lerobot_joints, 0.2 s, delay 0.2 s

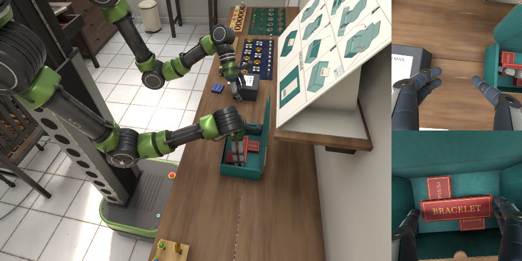R joints -18 16 92 34 -84 107, 582 -2 843, 21 0 -98, 1 -100 0, 126, tips 0 -78 144, 12 76 145, -12 77 145. L joints 10 7 118 45 -105 93, 548 216 931, 37 0 -93, 1 -100 0, 56, tips 0 37 145, 12 -36 147, -12 -36 146. Torso joints 600. Base. Camera 599 -549 1581, -22 62 -76, 97 23 -9
{"right_j1.pos": -18.1, "right_j2.pos": 16.0, "right_j3.pos": 92.1, "right_j4.pos": 34.4, "right_j5.pos": -84.4, "right_j6.pos": 107.0, "right_grip.pos": 100, "right_thumb_x.pos": 0.0, "right_thumb_y.pos": -78.4, "right_thumb_z.pos": 143.7, "right_index_x.pos": 11.5, "right_index_y.pos": 76.4, "right_index_z.pos": 145.0, "right_middle_x.pos": -11.5, "right_middle_y.pos": 77.0, "right_middle_z.pos": 144.9, "left_j1.pos": 9.5, "left_j2.pos": 7.3, "left_j3.pos": 117.6, "left_j4.pos": 44.7, "left_j5.pos": -105.2, "left_j6.pos": 92.7, "left_grip.pos": 44, "left_thumb_x.pos": 0.0, "left_thumb_y.pos": 36.6, "left_thumb_z.pos": 145.0, "left_index_x.pos": 11.5, "left_index_y.pos": -36.1, "left_index_z.pos": 146.7, "left_middle_x.pos": -11.5, "left_middle_y.pos": -35.8, "left_middle_z.pos": 146.4, "t1.pos": 599.9, "forward.pos": 0.0, "left.pos": 0.0, "turn_left.pos": 0.0}

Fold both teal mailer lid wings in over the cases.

{"right_j1.pos": -18.1, "right_j2.pos": 16.4, "right_j3.pos": 93.8, "right_j4.pos": 34.3, "right_j5.pos": -86.2, "right_j6.pos": 108.2, "right_grip.pos": 100, "right_thumb_x.pos": 0.0, "right_thumb_y.pos": -79.0, "right_thumb_z.pos": 143.3, "right_index_x.pos": 11.5, "right_index_y.pos": 77.2, "right_index_z.pos": 144.5, "right_middle_x.pos": -11.5, "right_middle_y.pos": 77.8, "right_middle_z.pos": 144.4, "left_j1.pos": 9.5, "left_j2.pos": 7.3, "left_j3.pos": 117.6, "left_j4.pos": 44.7, "left_j5.pos": -105.2, "left_j6.pos": 92.7, "left_grip.pos": 44, "left_thumb_x.pos": 0.0, "left_thumb_y.pos": 36.5, "left_thumb_z.pos": 145.1, "left_index_x.pos": 11.5, "left_index_y.pos": -36.4, "left_index_z.pos": 146.7, "left_middle_x.pos": -11.5, "left_middle_y.pos": -35.5, "left_middle_z.pos": 146.3, "t1.pos": 599.9, "forward.pos": 0.1, "left.pos": 0.0, "turn_left.pos": 0.0}
